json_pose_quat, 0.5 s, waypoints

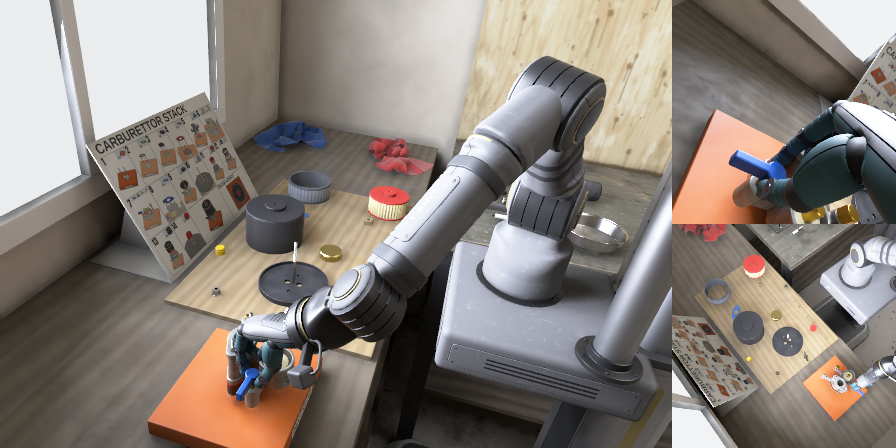R 401 368 944, 17 6 -98, 94 -31 14, 6, tips 12 26 105, 13 52 106, 5 37 60. Base. Camera 209 779 1430, 21 -84 -49, -95 -29 9
{"arm": {"position": [0.401, 0.368, 0.944], "rotation": [0.027, 0.806, 0.585, 0.085], "gripper": 0.006, "thumb": [0.012, 0.026, 0.105], "index": [0.013, 0.052, 0.106], "middle": [0.005, 0.037, 0.060]}, "base": [0.000, 0.000, 0.000]}

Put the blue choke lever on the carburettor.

{"arm": {"position": [0.401, 0.369, 0.934], "gripper": 0.000, "thumb": [0.013, 0.030, 0.104], "index": [0.013, 0.049, 0.105], "middle": [0.005, 0.037, 0.059]}, "base": [0.000, 0.000, 0.001]}
